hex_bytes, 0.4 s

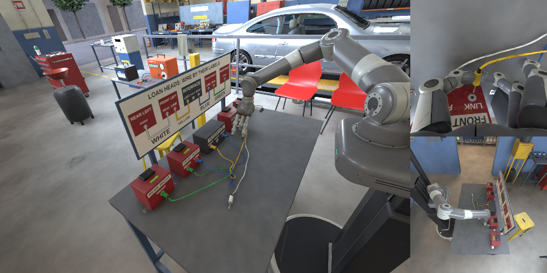R 181 638 956, -13 98 -14, -44 -19 -88, 9, tips 0 -18 157, 30 94 176, 0 14 160, -30 97 176. Base. Camera 679, -5 58 81, 100 8 0

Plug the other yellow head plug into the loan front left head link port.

79A7E77F17E080D7E8FFF800800800800800800800800800800800800800800800
